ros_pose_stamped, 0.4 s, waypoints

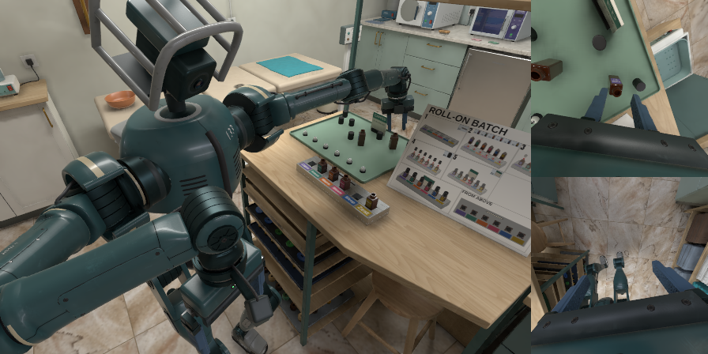R 366 -199 232, 0 0 -100, 0 -100 0, 110. L 272 810 102, 17 8 -98, 86 47 19, 42. Base. Camera 580 -348 685, -53 60 -60, 77 64 -4
right_pose: {position: {x: 0.3658, y: -0.1994, z: 0.2319}, orientation: {x: -1.000, y: 0.000, z: 0.000, w: 0.000}}
right_gripper: {position: 0.1100}
left_pose: {position: {x: 0.2723, y: 0.8105, z: 0.1022}, orientation: {x: 0.507, y: 0.857, z: 0.079, w: 0.050}}
left_gripper: {position: 0.0418}
base: {forward: 0.0000, left: 0.0000, turn_left: 0.000}

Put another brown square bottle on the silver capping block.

right_pose: {position: {x: 0.3657, y: -0.1994, z: 0.2318}, orientation: {x: -1.000, y: 0.000, z: 0.000, w: 0.000}}
left_pose: {position: {x: 0.2759, y: 0.8082, z: 0.0557}, orientation: {x: 0.473, y: 0.876, z: 0.082, w: 0.045}}
